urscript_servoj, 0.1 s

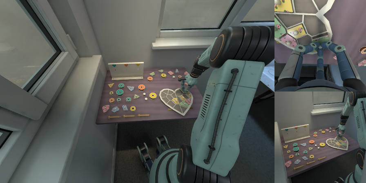R joints 43 29 97 11 46 -5, 360 -352 47, 0 0 -100, 71 -71 0, 7, tips 0 -11 146, 10 6 146, -11 6 146. Torso joints 150. Base. Camera 53 184 632, 57 -21 -79, -35 -94 0
servoj([0.7502, 0.5009, 1.6931, 0.1866, 0.8092, -0.0867])
rq_move(242)
set_thumb([0.000, -0.011, 0.146])
set_index([0.010, 0.006, 0.146])
set_middle([-0.011, 0.006, 0.146])
set_torso([0.150])
set_base([0.000, 0.000, 0.0000])

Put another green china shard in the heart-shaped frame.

servoj([0.7495, 0.5034, 1.6954, 0.1871, 0.8032, -0.0894])
rq_move(255)
set_thumb([0.000, -0.003, 0.143])
set_index([0.001, 0.001, 0.141])
set_middle([-0.002, 0.001, 0.141])
